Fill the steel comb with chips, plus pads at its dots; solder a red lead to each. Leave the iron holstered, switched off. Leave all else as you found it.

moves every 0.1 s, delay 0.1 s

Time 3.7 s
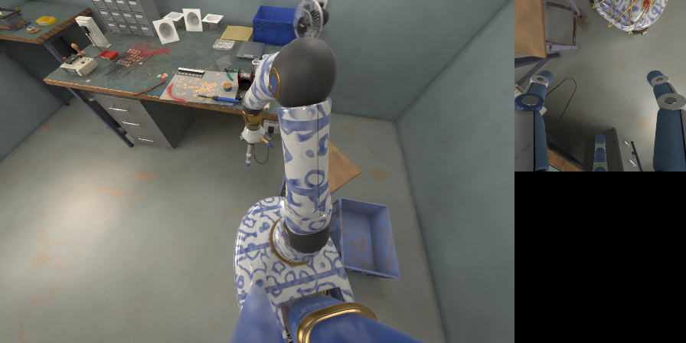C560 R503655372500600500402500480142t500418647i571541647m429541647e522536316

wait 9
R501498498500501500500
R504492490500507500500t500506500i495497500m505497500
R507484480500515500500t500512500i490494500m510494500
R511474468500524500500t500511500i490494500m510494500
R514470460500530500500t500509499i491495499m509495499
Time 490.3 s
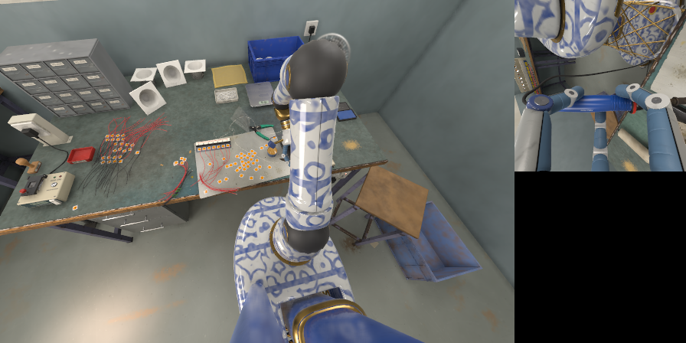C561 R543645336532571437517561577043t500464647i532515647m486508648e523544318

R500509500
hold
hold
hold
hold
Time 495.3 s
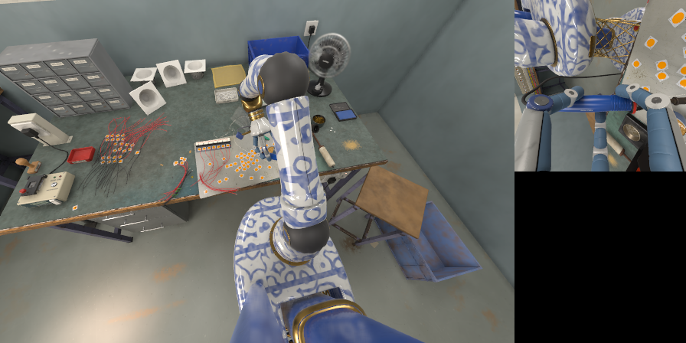C561 R510644348533571437517561577043t500464647i532515647m486508648e510552325

R454503518
R455505517
R456507516
R464510514
R474511510
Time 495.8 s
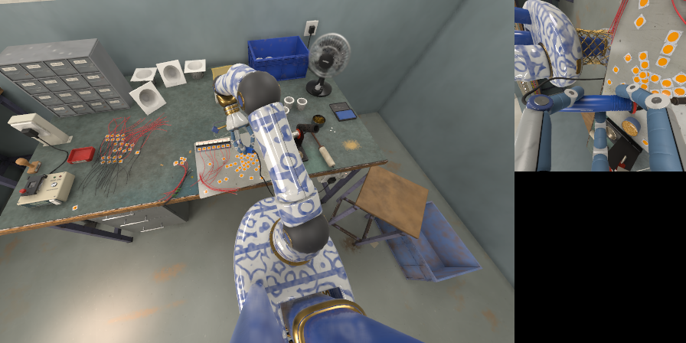C561 R489646357533571437517561577043t500464647i532515647m486508648e499565332

R487508505
hold
hold
hold
hold
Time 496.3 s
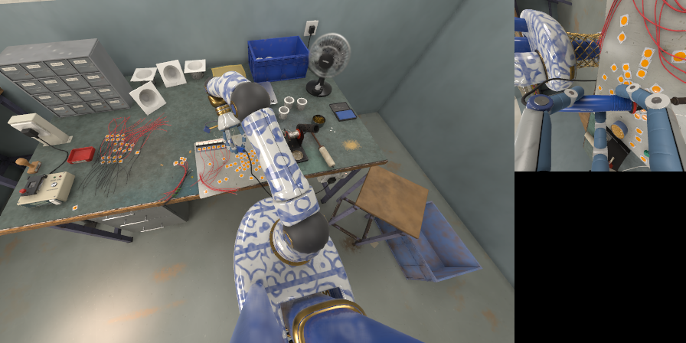C561 R479649360533571437517561577043t500464647i532515647m486508648e495572335

hold
hold
hold
R500500502
R500501503
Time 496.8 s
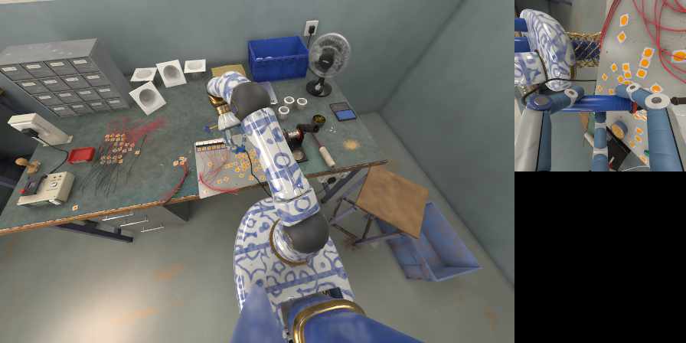C561 R480649360533571437517561578043t500464647i532515647m486508648e495572335

R500502503
hold
R500501500
hold
hold
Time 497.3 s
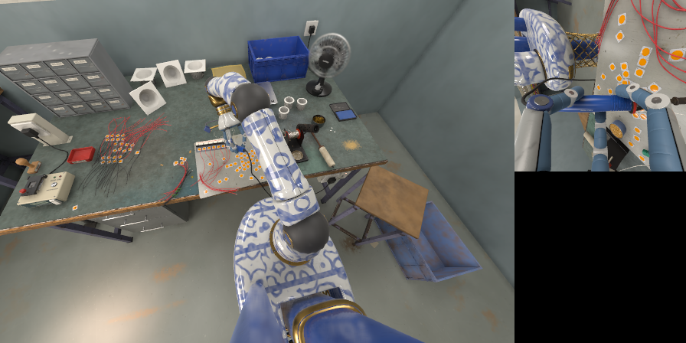C561 R480650361533571437517561577043t500464647i532515647m486508648e495573335

hold
hold
hold
hold
hold
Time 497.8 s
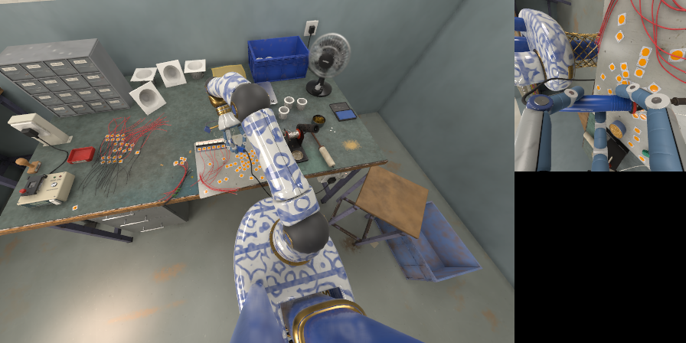C561 R479650361533571437517561578043t500464647i532515647m486508648e495573335

hold
hold
hold
hold
hold
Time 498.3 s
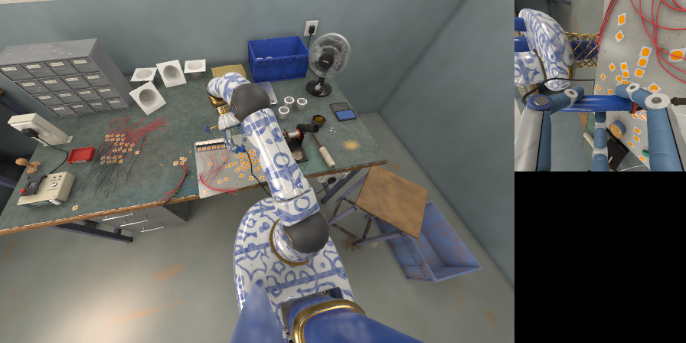C561 R479650361533571437517561578043t500464647i532515647m486508648e495573335

hold
hold
hold
hold
hold
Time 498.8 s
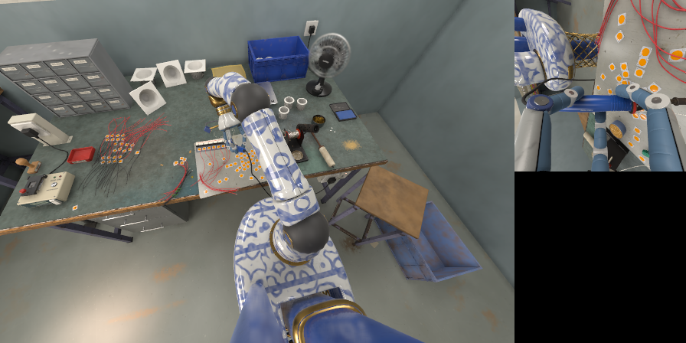C561 R480650361533571437517561578043t500464647i532515647m486508648e495573335

hold
hold
hold
hold
hold
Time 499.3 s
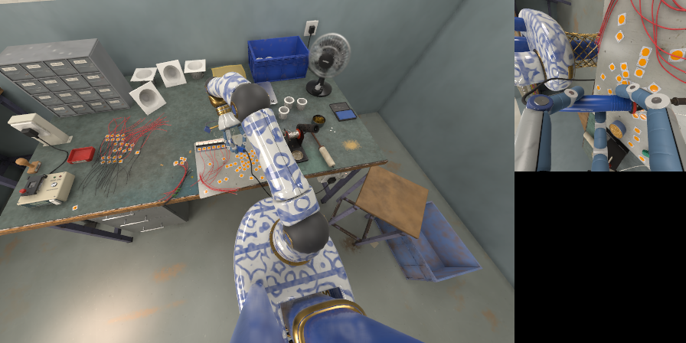C561 R479650361533571437517561578043t500464647i532515647m486508648e495573335

hold
hold
hold
hold
hold
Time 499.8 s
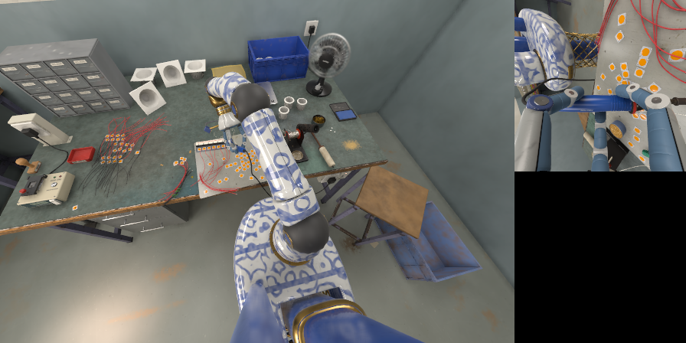C561 R479650361533571437517561578043t500464647i532515647m486508648e495573335

hold
hold
hold
hold
hold
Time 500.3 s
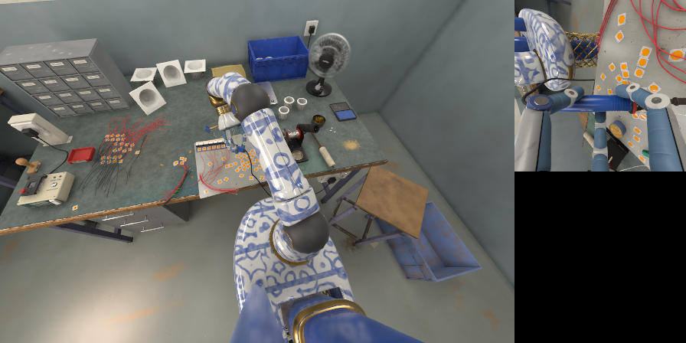C561 R479650361533571437517561578043t500464647i532515647m486508648e495573335

hold
R500499500
R501498500
R501497500
R502496500
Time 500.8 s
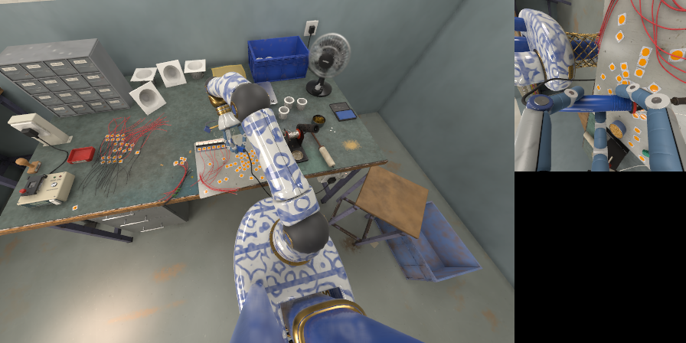C561 R479650361533571437517561578043t500464647i532515647m486508648e495573335

R503497499
R504498498
hold
R501499499
hold
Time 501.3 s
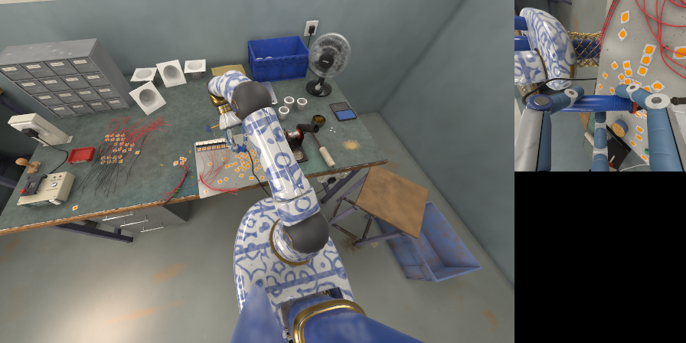C561 R481649361533571437517561578043t500464647i532515647m486508648e496571335

hold
hold
hold
hold
hold
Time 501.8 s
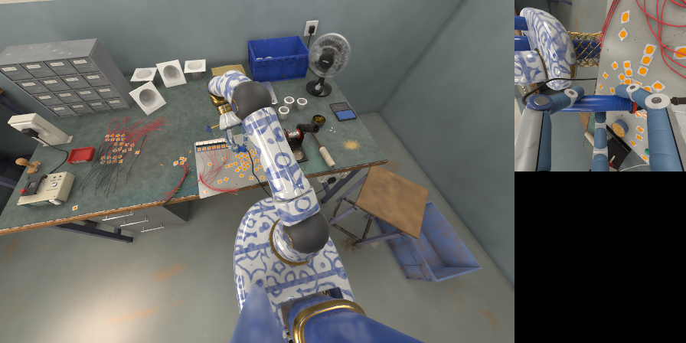C561 R481649361533571437517561578043t500464647i532515647m486508648e496571335

hold
R497500500
R495501500
R496502500
hold
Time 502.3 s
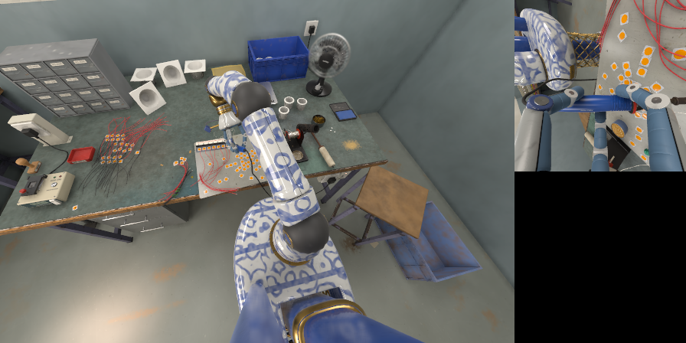C561 R480649361533571437517561578043t500464647i532515647m486508648e495572335

hold
R500500500
hold
hold
hold
